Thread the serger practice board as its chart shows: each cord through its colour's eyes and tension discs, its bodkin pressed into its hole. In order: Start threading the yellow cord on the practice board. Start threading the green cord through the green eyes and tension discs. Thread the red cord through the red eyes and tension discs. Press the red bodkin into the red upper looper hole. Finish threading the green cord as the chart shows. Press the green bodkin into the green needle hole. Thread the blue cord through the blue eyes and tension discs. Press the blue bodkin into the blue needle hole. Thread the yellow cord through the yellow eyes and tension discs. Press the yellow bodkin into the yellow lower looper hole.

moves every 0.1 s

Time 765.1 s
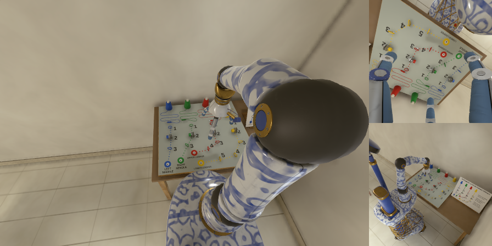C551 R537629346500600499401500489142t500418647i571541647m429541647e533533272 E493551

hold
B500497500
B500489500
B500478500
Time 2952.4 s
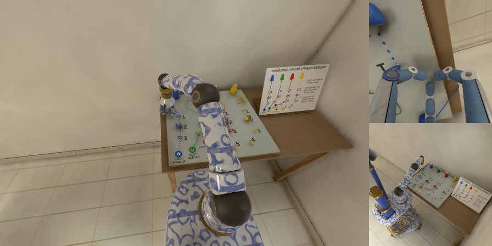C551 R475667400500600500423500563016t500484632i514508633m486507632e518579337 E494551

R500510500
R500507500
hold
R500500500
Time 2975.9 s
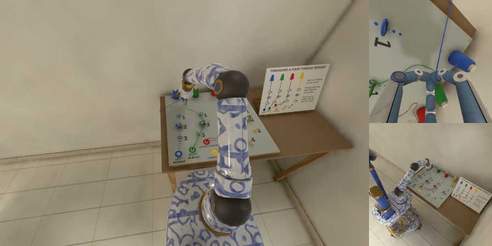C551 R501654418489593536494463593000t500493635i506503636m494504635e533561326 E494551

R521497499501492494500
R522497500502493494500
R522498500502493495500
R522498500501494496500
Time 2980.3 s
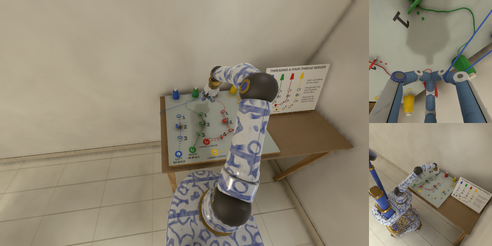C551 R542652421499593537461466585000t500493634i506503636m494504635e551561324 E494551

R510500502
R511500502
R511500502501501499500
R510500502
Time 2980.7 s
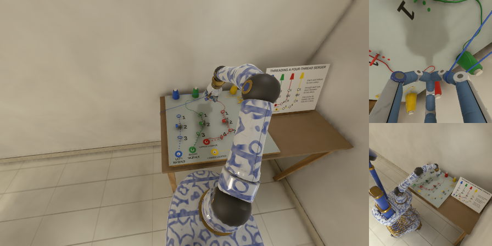C551 R546652422500593537461465586000t500493634i506503636m494504635e553562324 E494551

R510500502
R511500502
R511500502
R510500502500500499500
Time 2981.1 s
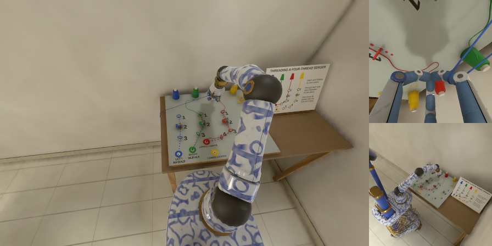C551 R551652423500593538462465586000t500493634i506503636m494504635e555563325 E494551

R510500502
R510500502
R510500502
R510501502
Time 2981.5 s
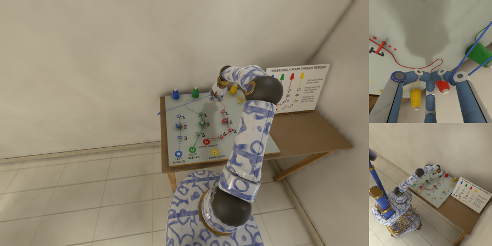C551 R555653424501593538461466586000t500493634i506503636m494504635e557565325 E494551

R510501502
R510500502500500499500
R510500502
R510501502
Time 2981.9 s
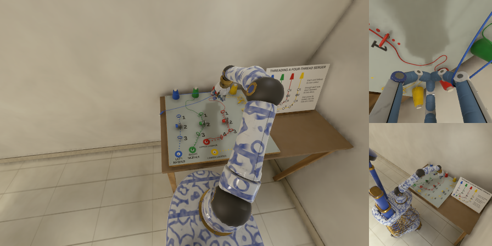C551 R559653425502593537461466586000t500493634i506503636m494504635e559566326 E494551

R510501502
R510500502
R510500502
R512500501
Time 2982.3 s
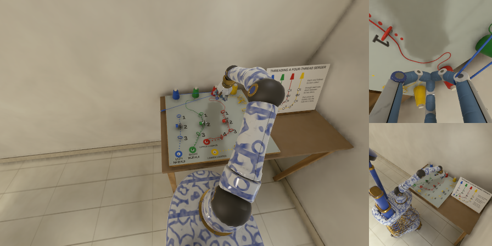C551 R563654426502593537461467586000t500493634i506504636m494504635e560568326 E494551

R514499501e509504500
R515499502500501500500e509505500
R516499501500501500500
R515499501
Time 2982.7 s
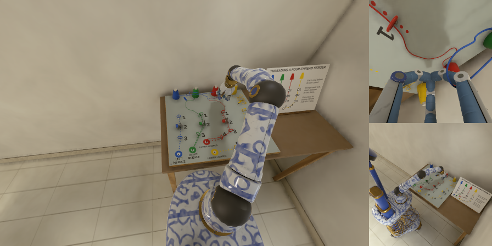C551 R568654426504593537461467586000t500493634i506503636m494504635e562569326 E494551

R510500502
R509501502
R510500501500500500500
R510500501500500499500
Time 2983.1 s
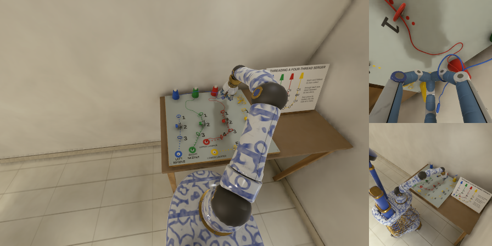C551 R573654427503593537461467586000t500493634i506503636m494504635e565571327 E494551

R510500502
R510500502
R510501501
R510500501500500499500
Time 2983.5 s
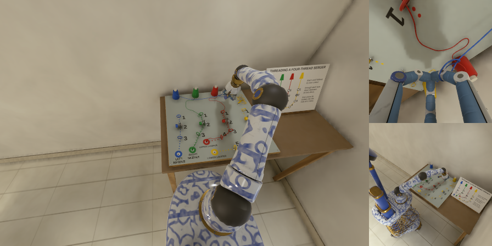C551 R577654428504593537461467586000t500493634i506503636m494504635e566573327 E494551

R510500501
R509500501
R509500501
R509500501
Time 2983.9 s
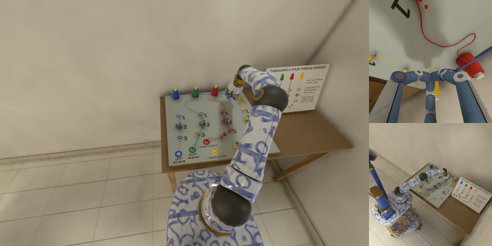C551 R581654428504593537460468586000t500493634i506503636m494504635e568575328 E494551

R509500501500500499500
R509500501
R508499501
R507499501
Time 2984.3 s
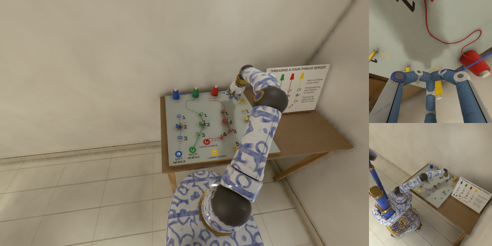C551 R584654429505593537460468586000t500493634i506504636m494504635e569576328 E494551

R507499500
R507500500
R507500500
R507500500
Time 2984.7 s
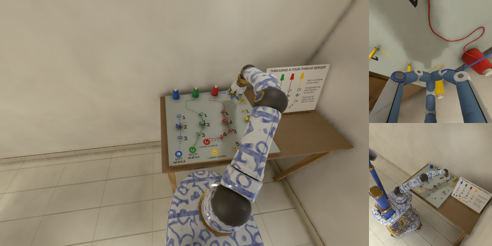C551 R586654429505593537460468586000t500493634i507504636m494504635e570577328 E494551

hold
hold
hold
hold
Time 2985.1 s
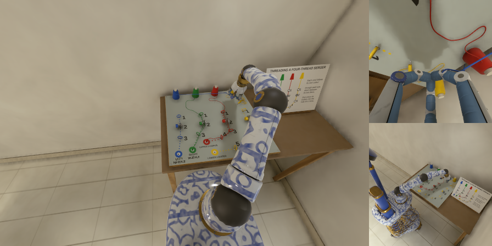C551 R587655429505593537460468586000t500493634i507504636m494504635e570578328 E494551

hold
R504499499
hold
hold
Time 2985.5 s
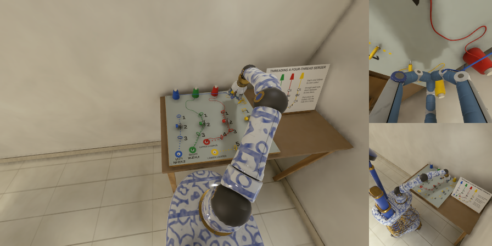C551 R587655429505593537460468586000t500494634i507504636m494504635e570578328 E494551

R504499500500501500500
hold
hold
R500500500
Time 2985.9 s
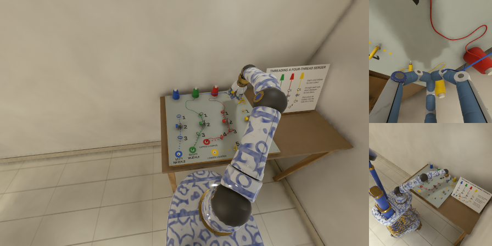C551 R587655429506593537460469586000t500494634i507504636m494504635e570578329 E494551

hold
hold
hold
R500500500500500500500
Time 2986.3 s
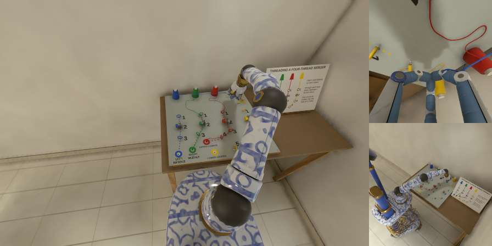C551 R587655429506593537460468586000t500493634i507504636m494504635e569578329 E494551

hold
hold
hold
hold
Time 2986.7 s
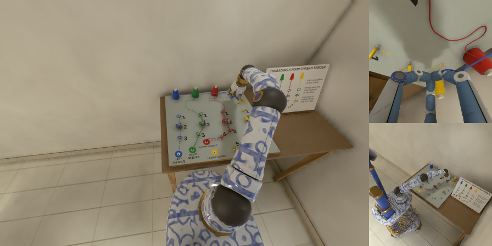C551 R586655430506593537460469586000t500493634i507504636m494504635e569578329 E494551

Rt500503497i494497495m504497496
Rt500496498i501501496m497501497
Rt500490499i507504496m492504497
Rt500490500i508505497m492505498
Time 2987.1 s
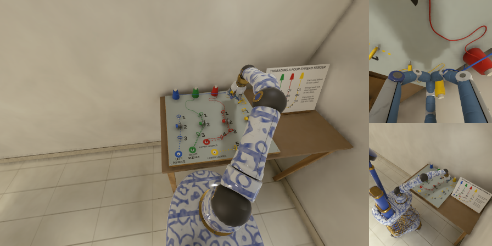C551 R586655429506593537460469586004t500490633i509505633m492505633e569578329 E494551

Rt500493500i507504499
Ri505503499
Ri502501500
Ri500500501m499500500
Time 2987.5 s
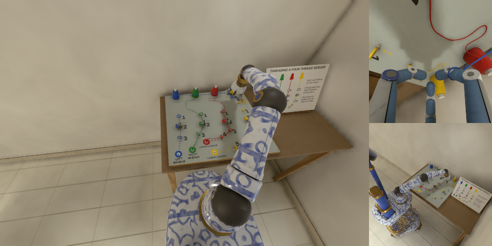C551 R586655429506593537460469586019t500483633i516509632m486509632e569578329 E494551

R490498497498500501500i499499501
R477497493494500502500
R465497491491499503500
R458499491490499503500
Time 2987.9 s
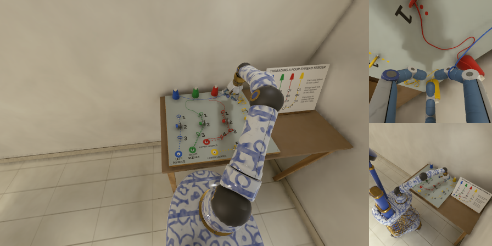C551 R577654427503595530461474588019t500483633i515508633m485509632e565576330 E494551

R455502491491500502500
R453504492492500502500
R453507493493500502500
R454509494493500502500
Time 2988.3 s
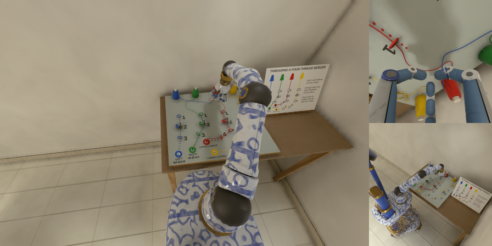C551 R557656423501598518461483591019t500483633i515508633m485509632e556575333 E494551

R454509496494500501500
R454509498495500500500
R453509499495499500500
R453509499495499501500
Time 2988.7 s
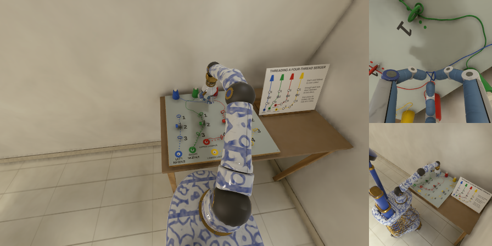C551 R537660422500599510461491592019t500483633i515508633m485509632e546579337 E494551

R458507500496500501500
R464506500497500500500
R477504500498500500500
hold
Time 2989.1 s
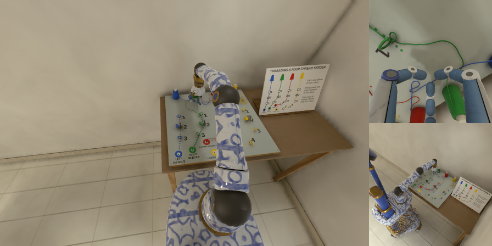C551 R522663422500600505461495592019t500483633i515508633m485509632e537584341 E494551

hold
hold
hold
hold
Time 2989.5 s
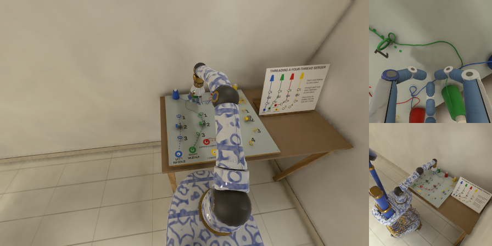C551 R521663422499600505461495592019t500483633i515508633m485509632e537584341 E494551

hold
hold
R490509499497500500500
R482518497495500500500
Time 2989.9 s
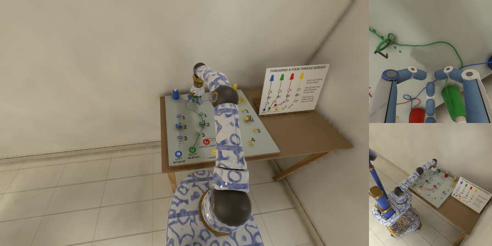C551 R520664422499600503461497592019t500483633i515508633m485509632e535586342 E494551

R486519498
R496514499499500500500
R500507500
R500502500
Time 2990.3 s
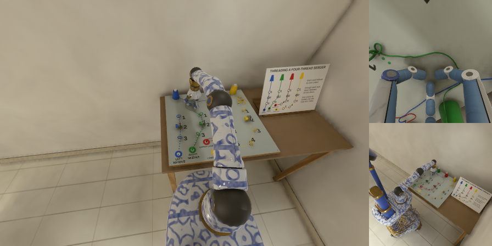C551 R516670421499600500461500592019t500483633i515508633m485509632e533591343 E494551

hold
hold
hold
hold
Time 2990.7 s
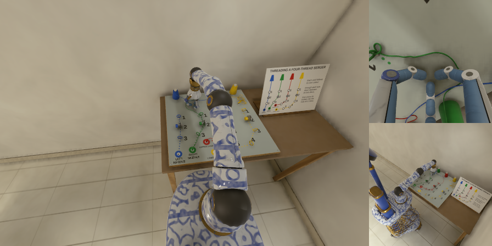C551 R517670421499600500461500592019t500483633i515508633m485509632e533591343 E494551

hold
R500500500
R500498500
R500492500
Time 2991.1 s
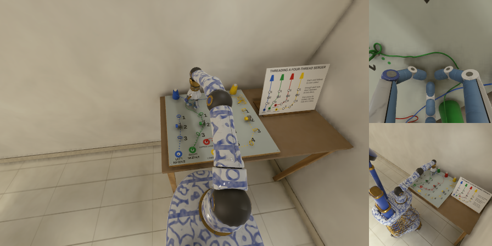C551 R517670421499600500461500592019t500483633i515508633m485509632e533591343 E494551

R500489500
hold
R500501500
R500508500
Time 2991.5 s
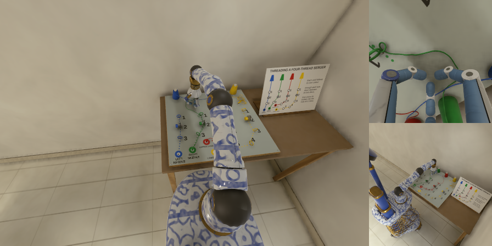C551 R517668421499600500461500592019t500483633i515508633m485509632e533590343 E494551

R500510500
R500506500
hold
hold
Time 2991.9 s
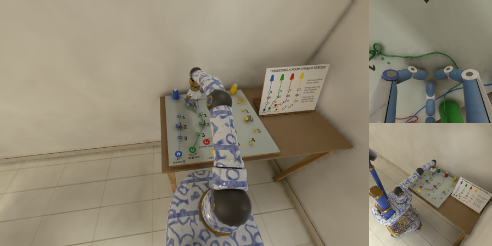C551 R516670421499600500461500592019t500483633i515508633m485509632e533591343 E494551

hold
hold
hold
hold
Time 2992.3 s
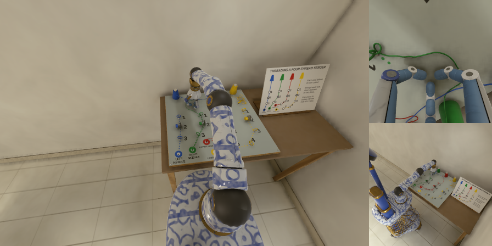C551 R517670421499600500461500592019t500483633i515508633m485509632e533591343 E494551

hold
R500494499
R501487498
R502482497
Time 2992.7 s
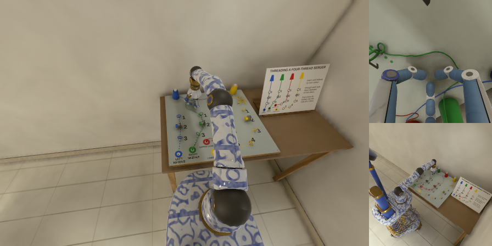C551 R517668421499600500461500592019t500483633i515508633m485509632e533589343 E494551

R502479495e506487495
R503474491
R506471487
R507471483
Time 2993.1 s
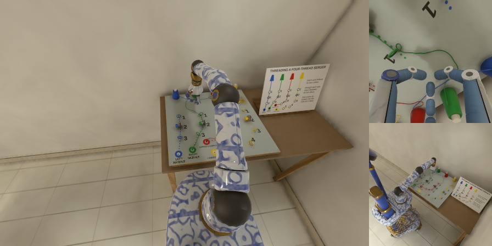C551 R518657417499600501461499592019t500483633i515508633m485509632e536580339 E494551

R508471481
R509473480
R509475480
R508479482
